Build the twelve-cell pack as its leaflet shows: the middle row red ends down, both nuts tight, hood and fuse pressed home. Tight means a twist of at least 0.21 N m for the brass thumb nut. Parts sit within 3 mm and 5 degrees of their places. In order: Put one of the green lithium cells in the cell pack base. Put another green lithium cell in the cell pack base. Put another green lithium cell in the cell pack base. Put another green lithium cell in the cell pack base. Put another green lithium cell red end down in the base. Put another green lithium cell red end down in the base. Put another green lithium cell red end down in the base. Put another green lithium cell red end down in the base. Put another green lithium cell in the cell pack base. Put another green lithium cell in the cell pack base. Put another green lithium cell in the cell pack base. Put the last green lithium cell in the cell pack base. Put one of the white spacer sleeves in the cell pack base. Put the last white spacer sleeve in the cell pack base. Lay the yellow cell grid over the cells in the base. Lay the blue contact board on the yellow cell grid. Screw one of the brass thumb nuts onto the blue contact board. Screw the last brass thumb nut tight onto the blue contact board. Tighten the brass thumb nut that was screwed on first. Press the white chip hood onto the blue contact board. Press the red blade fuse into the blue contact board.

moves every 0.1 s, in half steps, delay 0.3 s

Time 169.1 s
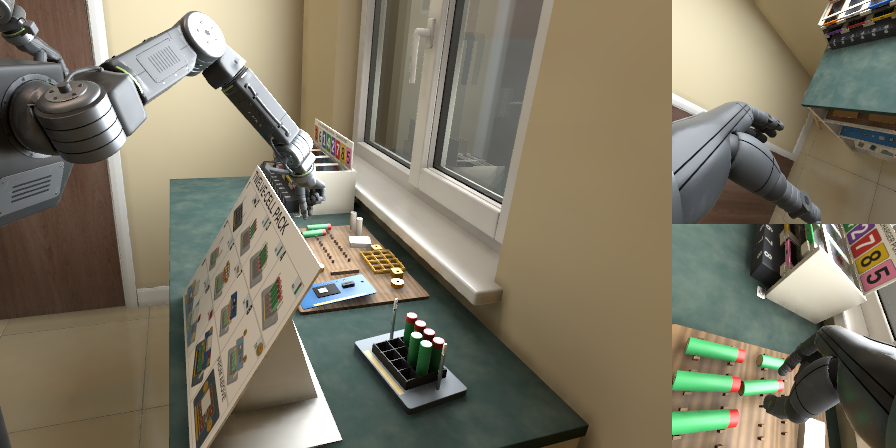C522 R490601528512598487525509596015t513520604i513559605m506537562r492534556l482533550e433503490 L332533542500600500472500404080t513510603i518411604m503410605r489410602l476412586e260481481

R491518493511454476500e505520505
R491518493509454476500e504524507
R493518494509454476500e509522505
R494516492508454477500e509524505
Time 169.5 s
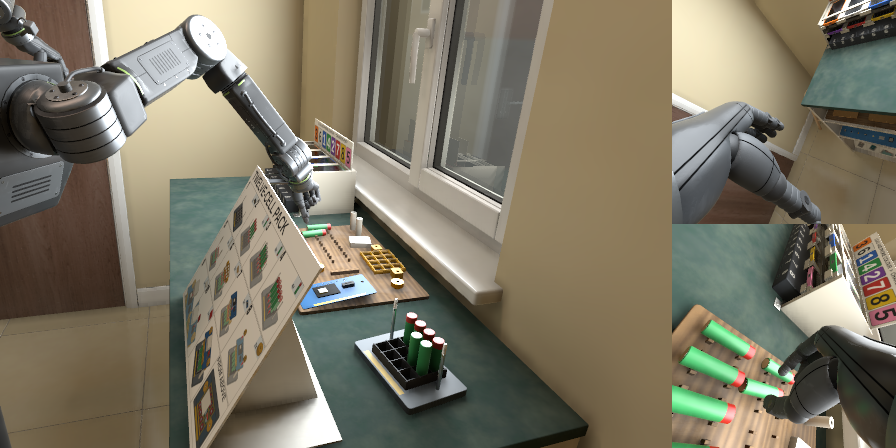C522 R489603528526597496500504600015t513520604i513559605m506537562r492534556l482533550e434504490 L332533542500600500472500404080t513510603i518411604m503410605r489410602l476412586e260481481

R494516492510458480500e507526506
R495514495509462482500e505526505
R497510495506474487500
hold
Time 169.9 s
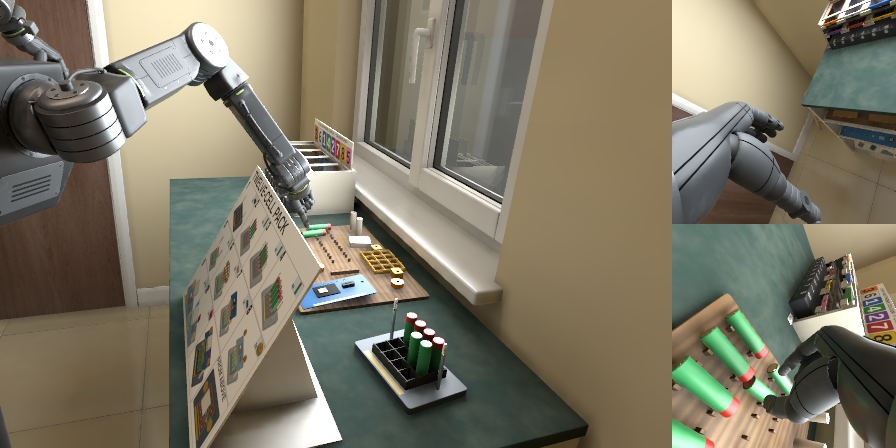C522 R488606528538592509475501597015t513520604i513559605m506537562r492534556l482533550e435508491 L332533542500600500472500404080t513510603i518411604m503410605r489410602l476412586e260481481

hold
hold
hold
R501514498
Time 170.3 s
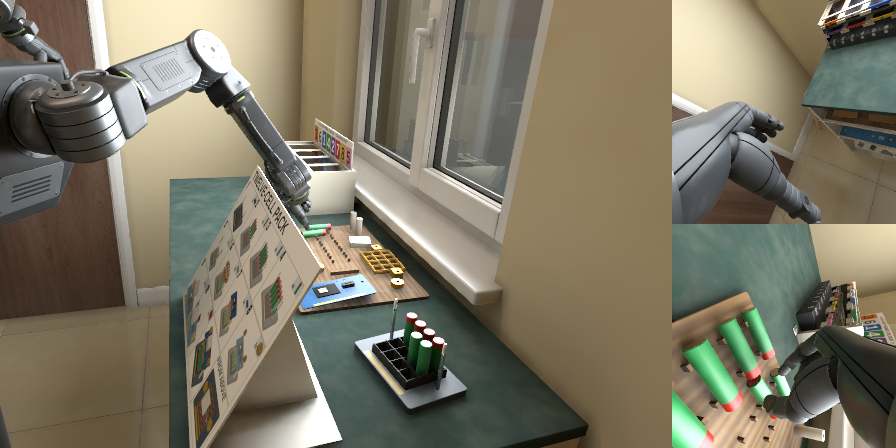C522 R488608528543588519459500591015t513520604i513559605m506537562r492534556l482533550e435511492 L333533542500600500472500404080t513510603i518411604m503410605r489410602l476412586e260481481

R500528500500502500500
R500536500
R500534500e500538508
R499524498e500530506
Re496520505
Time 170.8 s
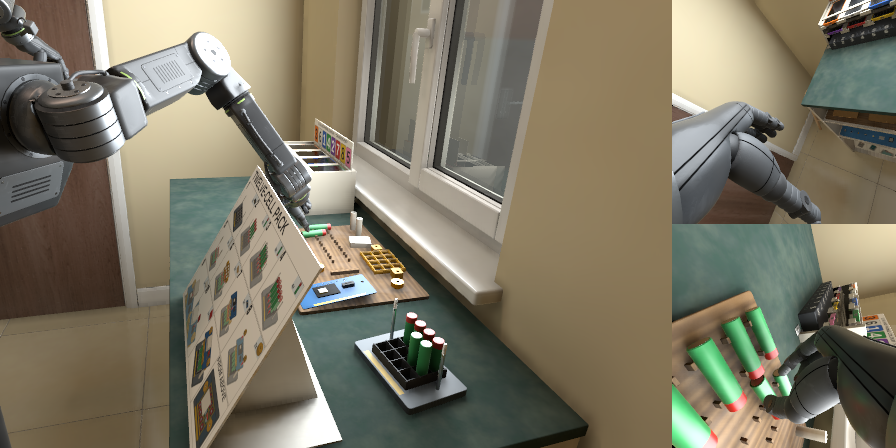C522 R488610528543588519458500591015t513520604i513559605m506537562r492534556l482533550e435513492 L332533542500600500472500404080t513510603i518411604m503410605r489410602l476412586e260481481

hold
hold
hold
hold
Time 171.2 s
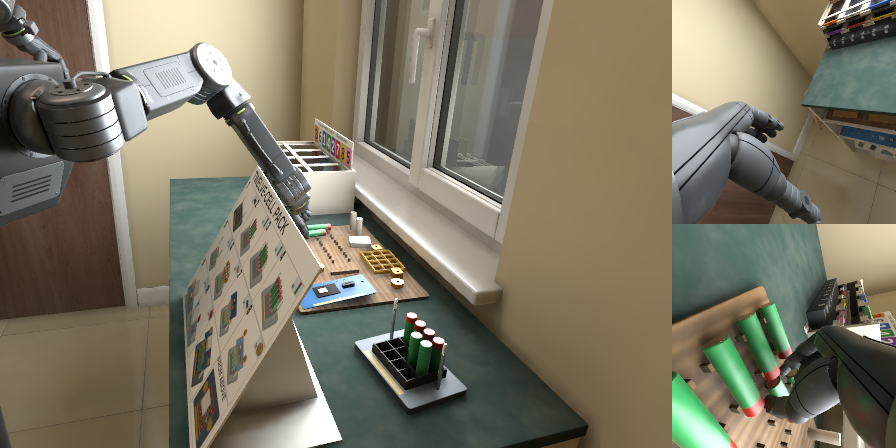C522 R488614528543588519459500591015t513520604i513559605m506537562r492534556l482533550e435517493 L333533542500600500472500404080t513510603i518411604m503410605r489410602l476412586e260481481

hold
R500500500
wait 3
R501498498t500501500i500497500
Rt500504500i500495500
Ri500495500
Ri501495500
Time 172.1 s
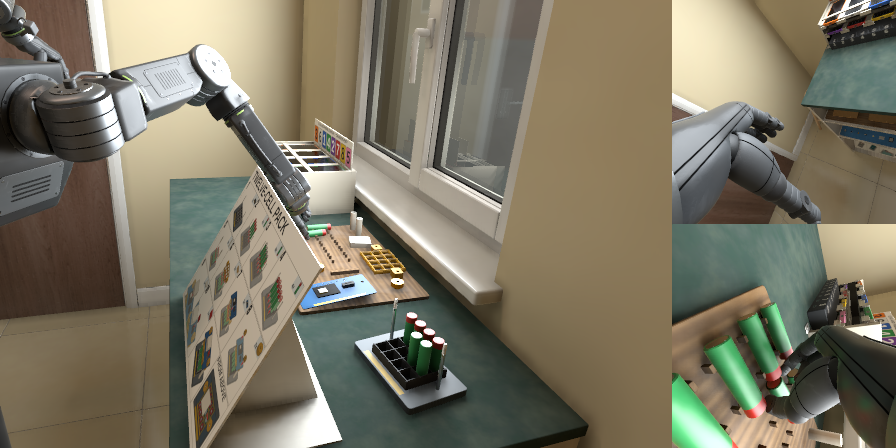C522 R488615528543588519459500591015t513520604i513559605m506537562r492534556l482533550e435518493 L332533542500600500472500404080t513510603i518411604m503410605r489410602l476412586e260481481

Rt500503500i501495500
Rt500503500i501495500
Rt500501500i500497499
Rt500503499i500496498m500500498r500500498l500500498
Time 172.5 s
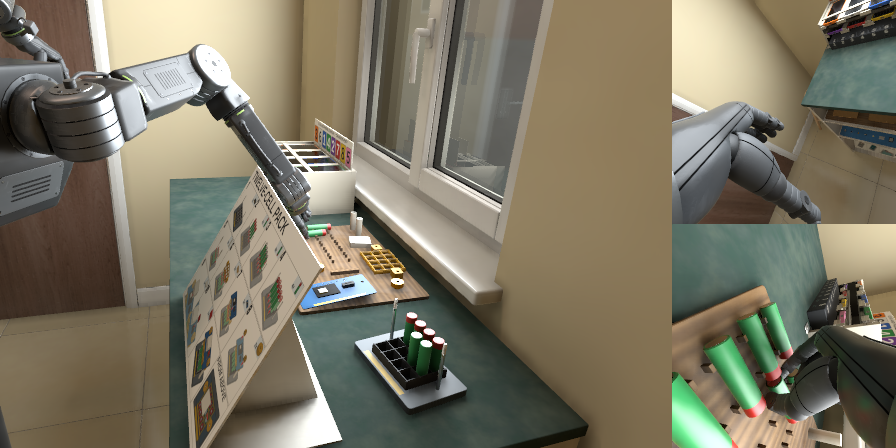C522 R488615528543588519459500591009t513524604i513553606m506537562r492534556l482533550e435518493 L332533542500600500472500404080t513510603i518411604m503410605r489410602l476412586e260481481

Rt500505499i500494498m500500497
Rt500506499r500500497l500500498
Rm500500498l500500498
hold
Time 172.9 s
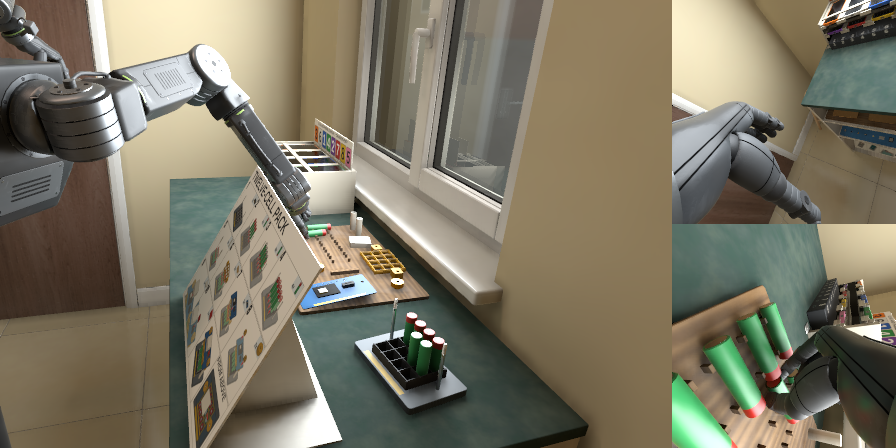C522 R488615528543588519459500591008t513524604i513551605m506537561r492534555l482533549e435518493 L332533542500600500472500404080t513510603i518411604m503410605r489410602l476412586e260481481

hold
Rt500505499m500500499r500501499
R501498498
R501496498
R502492501
R502486501
R504480501
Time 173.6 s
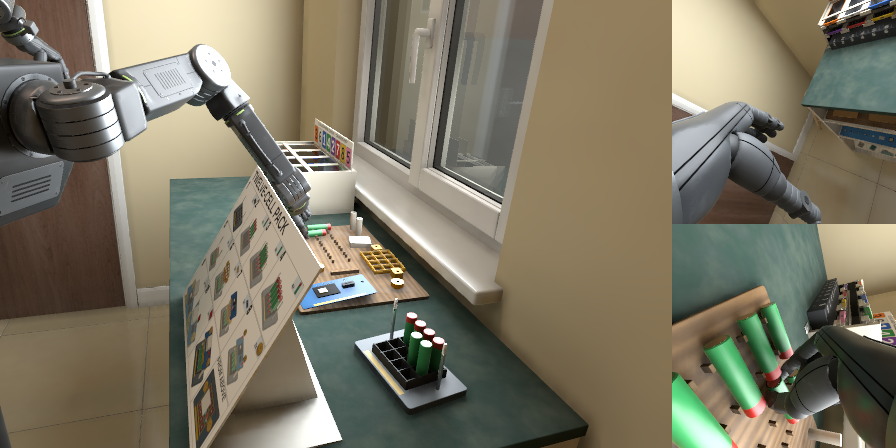C522 R488615528543588519459500591008t513524605i513551605m506537558r492534552l482533547e435518493 L332533542500600500472500404080t513510603i518411604m503410605r489410602l476412586e260481481

R508474502
R512468503
R515466504
R519464505
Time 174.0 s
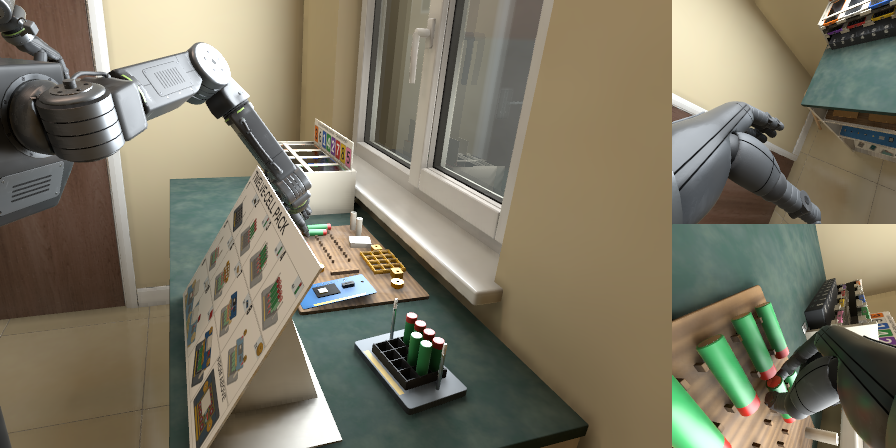C522 R488613528543588519459500591008t513524605i513551605m506537558r492535552l482533547e435516493 L333533542500600500472500404080t513510603i518411604m503410605r489410602l476412586e260481481

R524466509
R528468510
R530472511e506506500
R530474511e506506500
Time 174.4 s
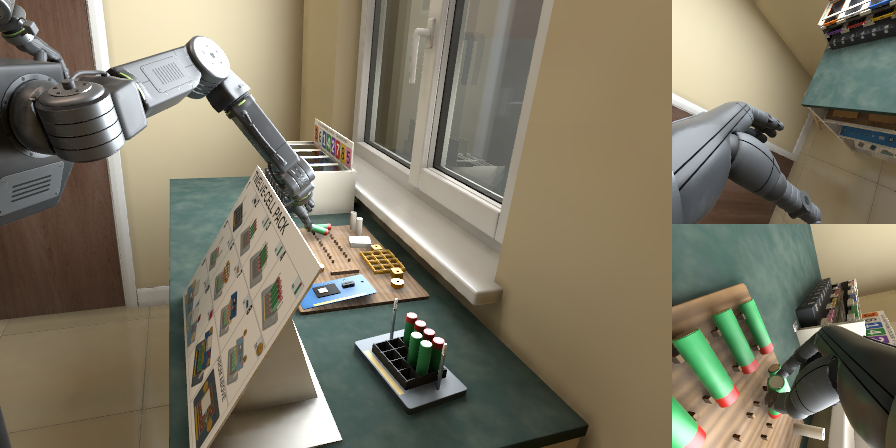C522 R490609529543588519459500591008t513524605i513551605m506537558r492535552l482533547e435513492 L332533542500600500472500404080t513510603i518411604m503410605r489410602l476412586e260481481

R521472508e502502501
R512466503
R504462501
R501462498
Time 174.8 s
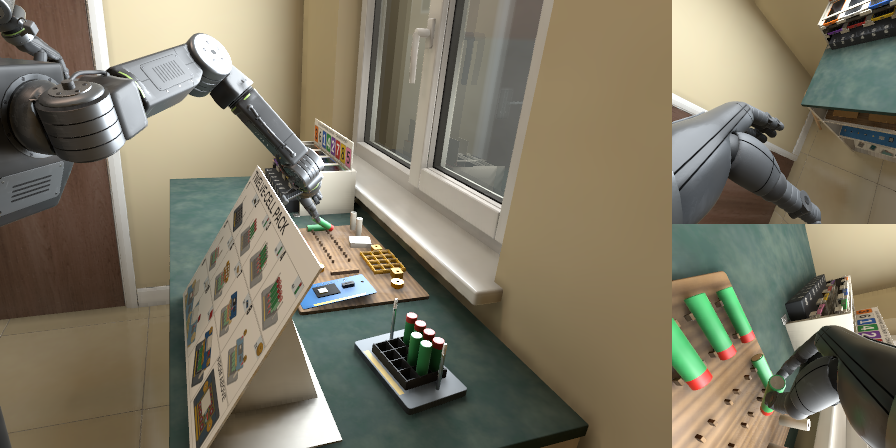C522 R495604531543588519459500591008t513524605i513551605m506537558r492535552l482533547e436513492 L333533542500600500472500404080t513510603i518411604m503410605r489410602l476412586e260481481

R501472498
hold
hold
hold
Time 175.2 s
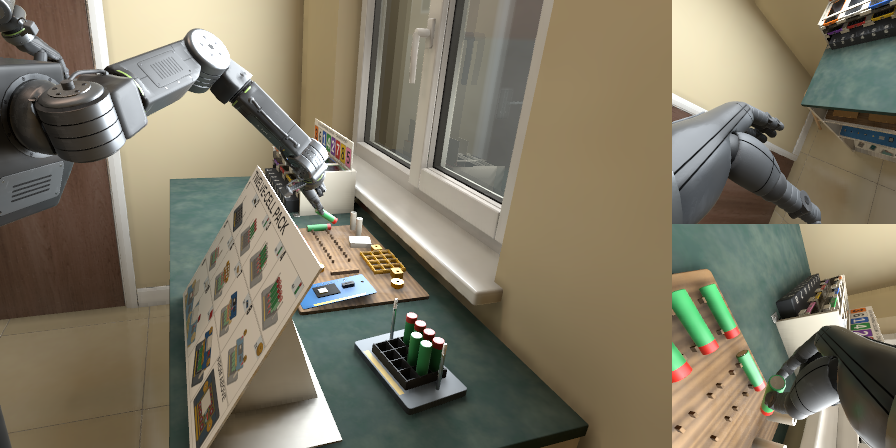C522 R496598532543588519459500591008t513524605i513551605m506537558r492535552l482533547e435510492 L333533542500600500472500404080t513510603i518411604m503410605r489410602l476412586e260481481

hold
hold
Ri501496499
Rt501504499
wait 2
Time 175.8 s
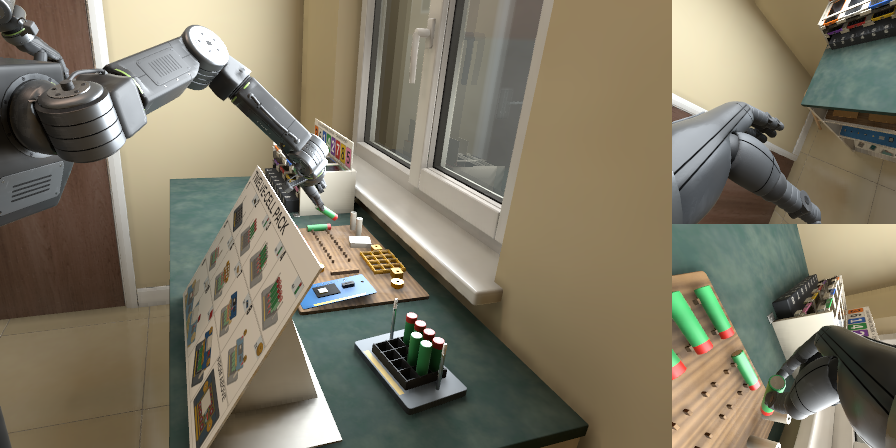C522 R496597532543588519459500591008t513524605i513551605m506537558r492535552l482533547e434509491 L333533542500600500472500404080t513510603i518411604m503410605r489410602l476412586e260481481

Rt500504499
Ri500497499m500499501l500500501
Rr500500501
hold
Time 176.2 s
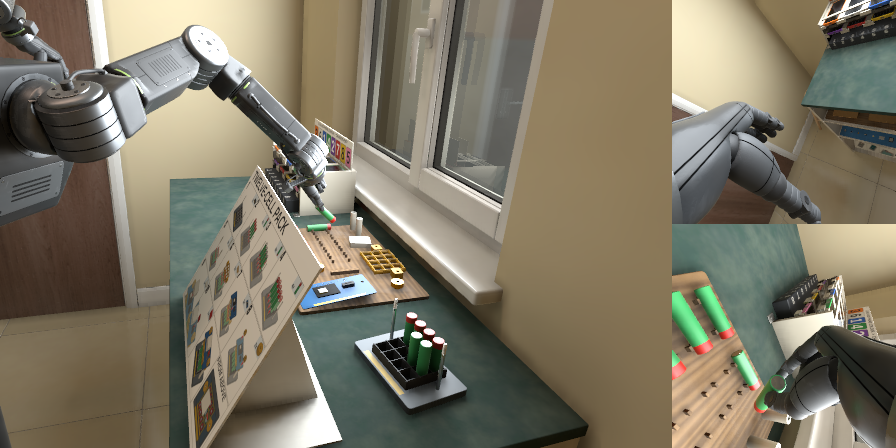C522 R496597532543588519459500591008t513524605i513551606m506537558r492535552l482533547e434509491 L333533542500600500472500404080t513510603i518411604m503410605r489410602l476412586e260481481

hold
hold
Rt500503499
hold
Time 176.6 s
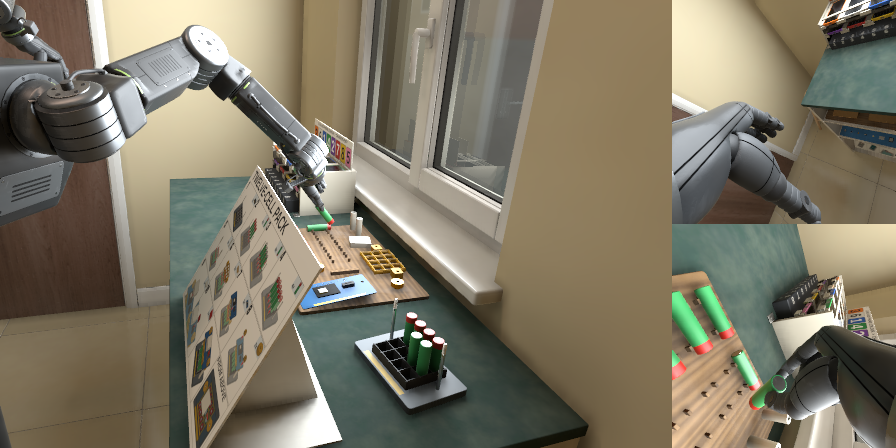C522 R496597532543588519459500591007t513524604i513551605m506536559r492535552l482533547e434509491 L333533542500600500472500404080t513510603i518411604m503410605r489410602l476412586e260481481

hold
hold
hold
hold
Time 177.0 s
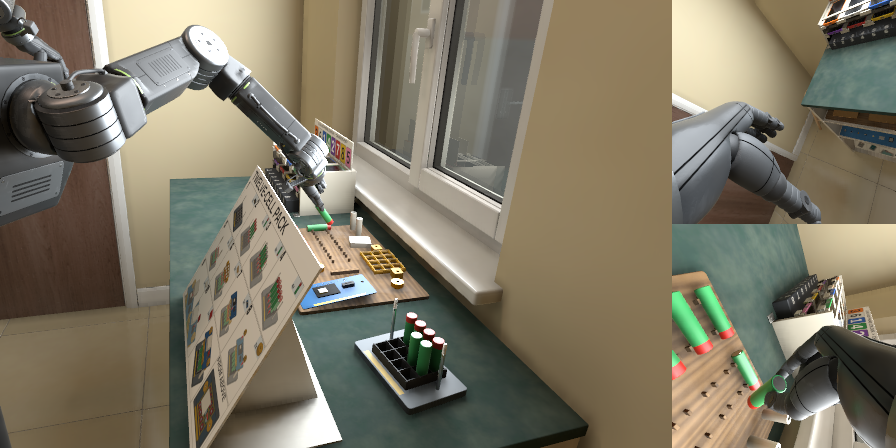C522 R496597532543588519459500591008t513524604i513551605m506536559r492535553l482533547e434509491 L333533542500600500472500404080t513510603i518411604m503410605r489410602l476412586e260481481

R506476479499506504500t500507499i501494499
R514456456498512508500t500508498i501493498m500500498r500500498l500501499
R525438428499518512500t500508498l501501498e513442475
R531436405498522516500i501492498m500500498r500500498e524438467
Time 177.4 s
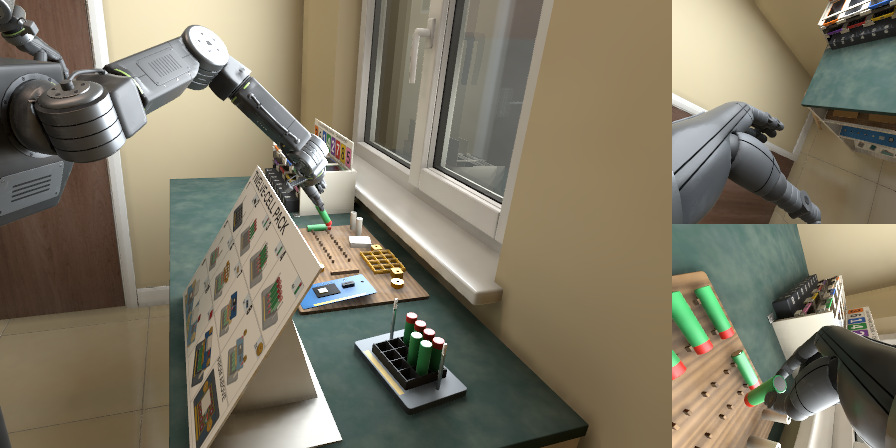C522 R496597532543588519459500591008t513524604i513551605m506536559r492535553l482533547e434509491 L333533542500600500472500404080t513510603i518411604m503410605r489410602l476412586e260481481

R536444388497524518500m500500498r500501498l500500498e533444464
R541456377497526518500e540454461
R543466371497526518500e544462461
R543472369498524516500e551470458
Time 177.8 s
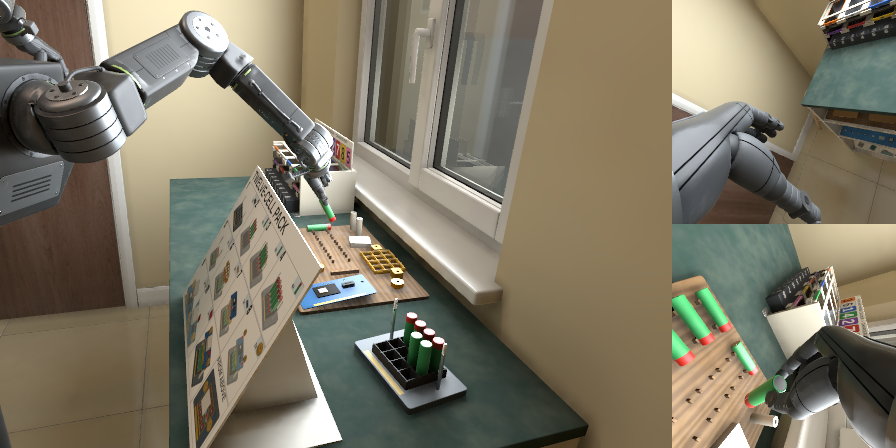C522 R500589523540590515467499594007t513525604i513551606m506536557r492535551l482534546e436502488 L332533542500600500472500404080t513510603i518411604m503410605r489410602l476412586e260481481

R544476367498524516500e556474456
R544478367499524516500e559480452
R544482367499524516500e560484450
R544484367499522516500e562492449
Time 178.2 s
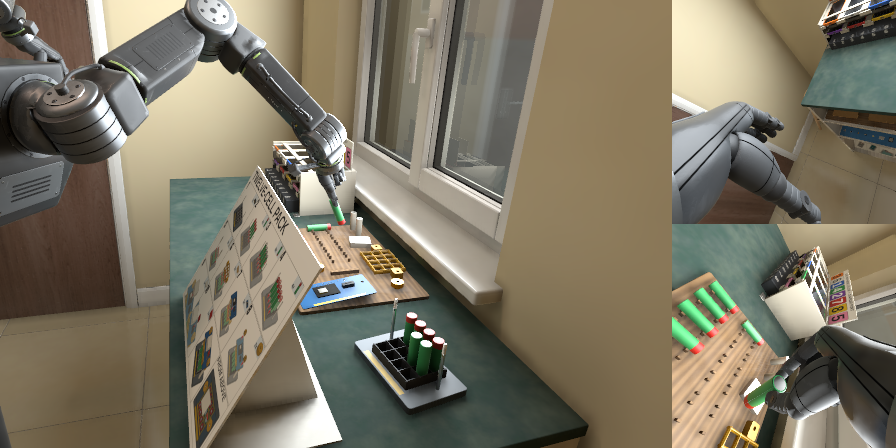C522 R506583503533594509480498598007t513525604i513551606m506537556r492536549l482534545e443495482 L333533542500600500472500404080t513510603i518411604m503410605r489410602l476412586e260481481

R544486367500522515500e564492441
R542488366500522515500e568482422
R543490365500522515500e569482411
R543492365500522515500e569480397
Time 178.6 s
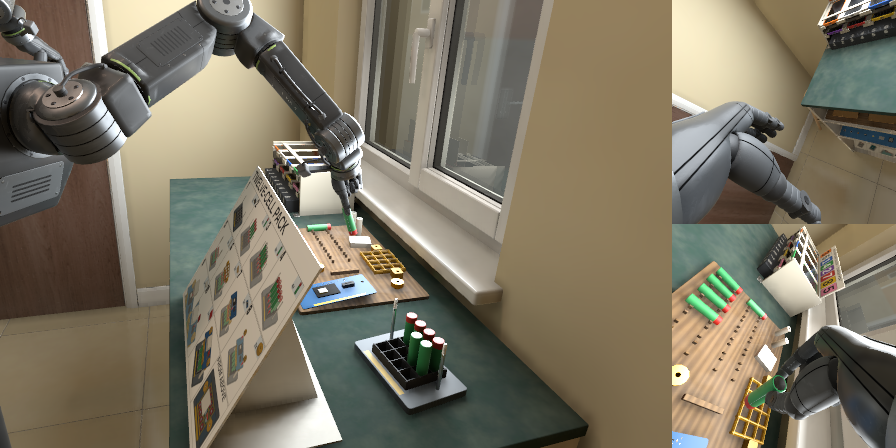C522 R513580482525597505493497600007t513525604i513551606m506537556r492536549l482534545e452492474 L333533542500600500472500404080t513510603i518411604m503410605r489410602l476412586e260481481

R543496365501520513500e564488398
R542498366501520513500e560492390
R542498366502520513500e555502393
R542498368502520513500e548506389
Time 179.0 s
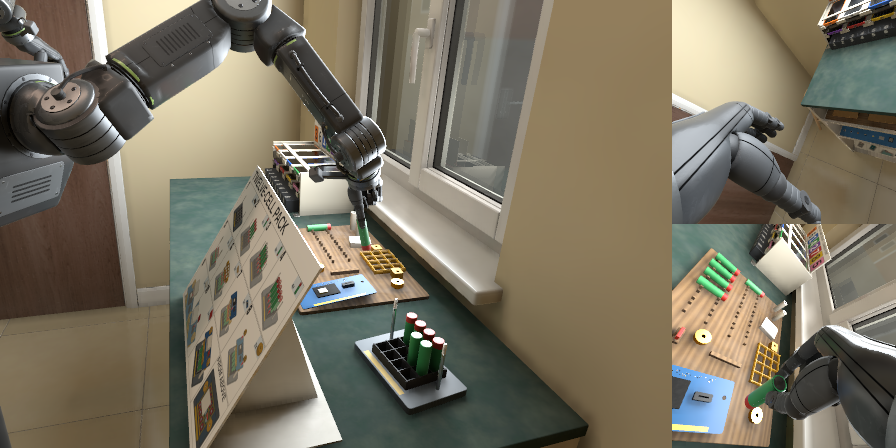C522 R520578461518598503505496600007t512525604i513551606m506537556r492536549l482534545e463489461 L333533542500600500472500404080t513510603i518411604m503410605r489410602l476412586e260481481

R542500368502520513500e545516394
R542500368502520513500e539520393
R540502372502522513500e536530404
R536504379503522511500e532538418
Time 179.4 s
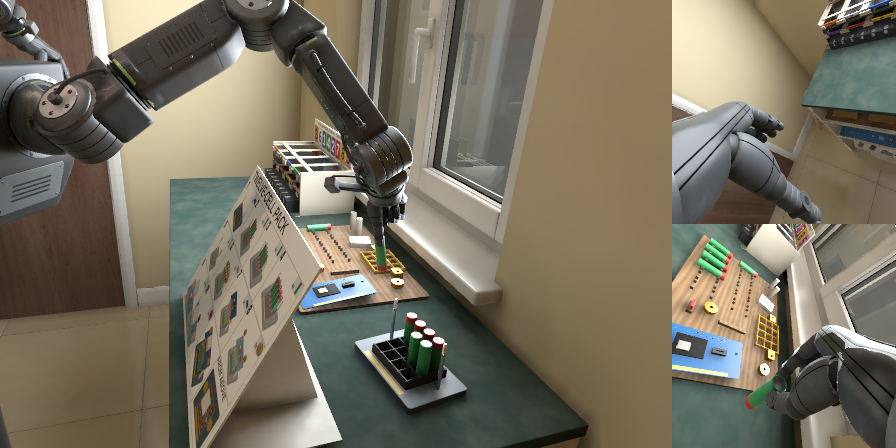C522 R527578440511599503517495599007t512525604i513551606m506537556r492536549l482534545e473488443 L333533542500600500472500404080t513510603i518411604m503410605r489410602l476412586e260481481

R532504395503522511500e527542435
R527504414504518509500
R516502442502514507500
hold
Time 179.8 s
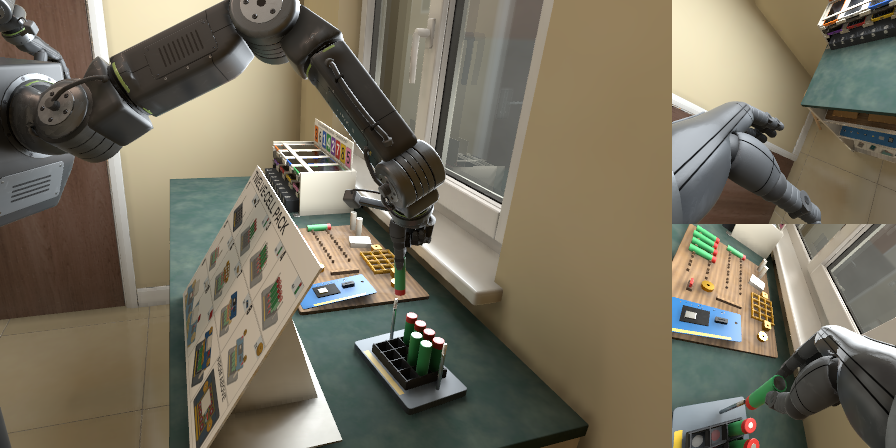C522 R534578420503600504528495596007t512525604i513551606m506537556r492536549l482534545e479492427 L333533541500600500472500404080t513510603i518411604m503410605r489410602l476412586e260480481

hold
hold
Rt502507499m500501499
hold
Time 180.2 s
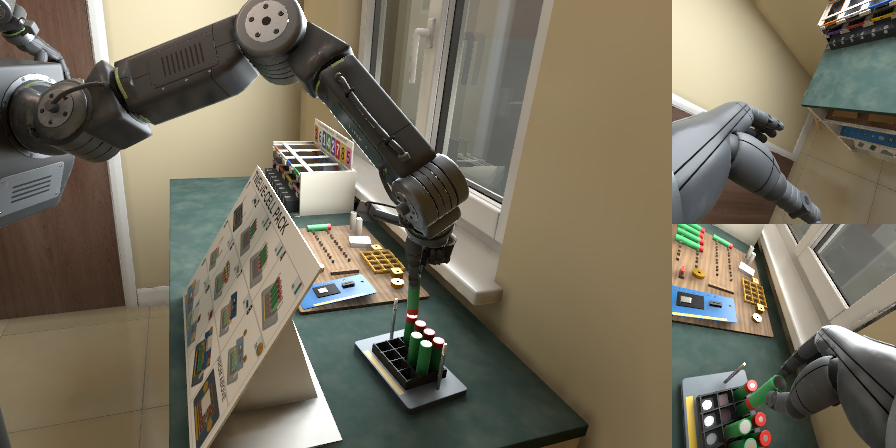C522 R537579409499600506536495593007t512525604i513551606m506537556r492536549l482534545e482498420 L333533541500600500472500404080t513510603i518411604m503410605r489410602l476412586e260481482

R499502498
R499520498507500504500
R499544496512500510500
R499570496512500510500
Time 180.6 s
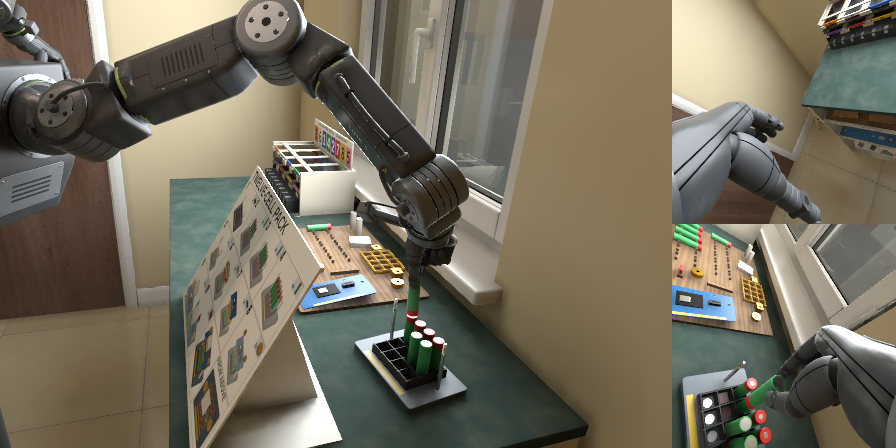C522 R537579408499600505537495593007t513524605i513551606m506537555r492536549l482534545e482498420 L333533542500600500472500404080t513510603i518411604m503410605r489410602l476412586e260481482

R499586496
R497582497
R496570499
R496556499
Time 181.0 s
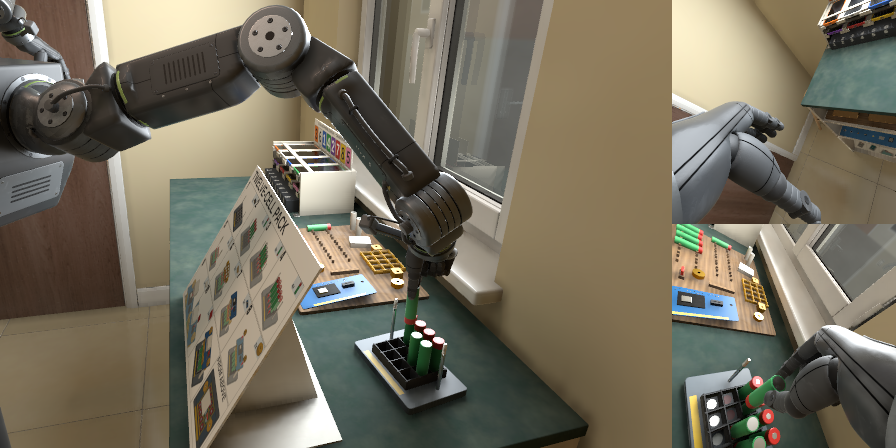C522 R538583408496600509537493593007t514524605i513551606m506538555r492536549l482534545e484503417 L333533542500600500472500404080t513510603i518411604m503410605r489410602l476412586e260481481

R496544499
R499530498
hold
Rt500508498i501493498
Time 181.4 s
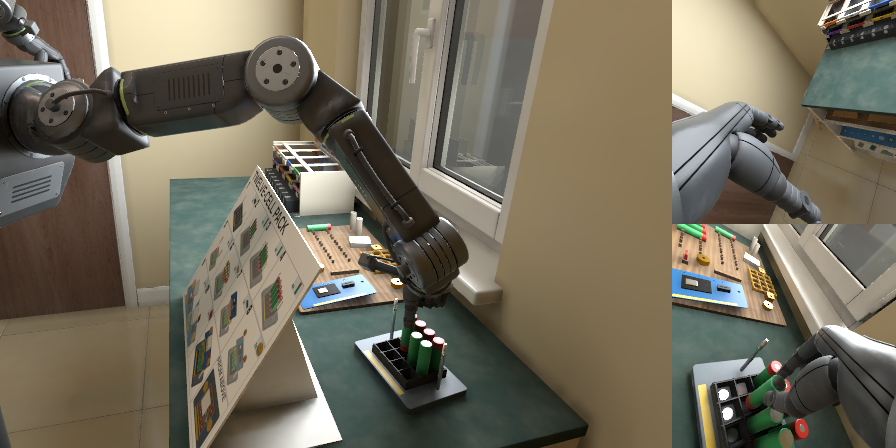C522 R538597408494599511537492592007t514524605i513551606m506538555r492536549l482534545e486511413 L333533542500600500472500404080t513510603i518411604m503410605r489410602l476412586e260481481

hold
hold
hold
hold
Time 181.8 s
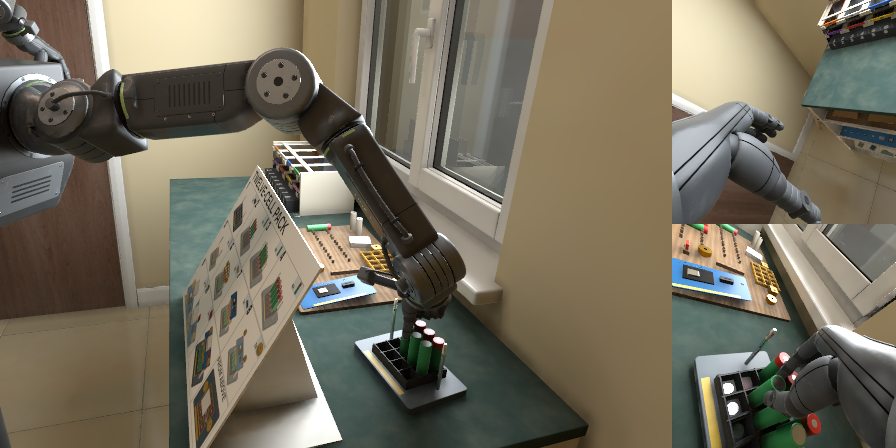C522 R538601408494599511537492592007t513524605i513551606m506538555r492536549l482534545e487514411 L333533541500600500472500404080t513510603i518411604m503410605r489410602l476412586e260481482

R496498499
hold
R496496501
hold
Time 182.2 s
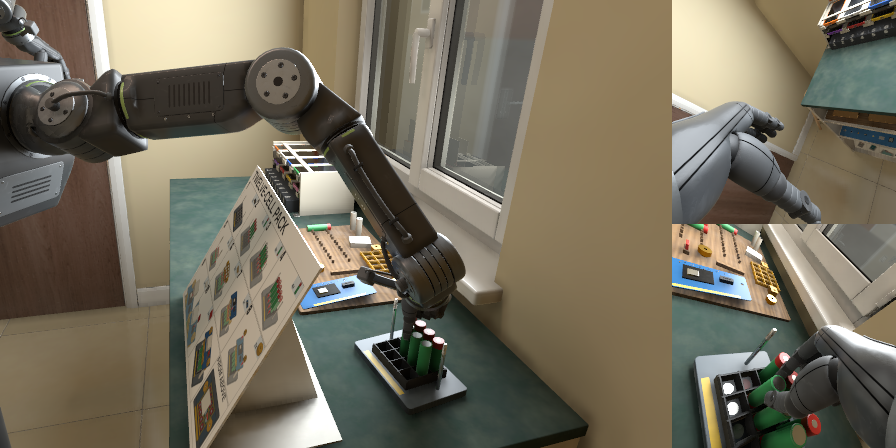C522 R538601408494599511537492592007t513524605i513551606m506538555r492536549l482534545e486514411 L333533542500600500472500404080t513510603i518411604m503410605r489410602l476412586e260480482

hold
hold
R497498497t500506498i501495498
Rt500502500i500498500
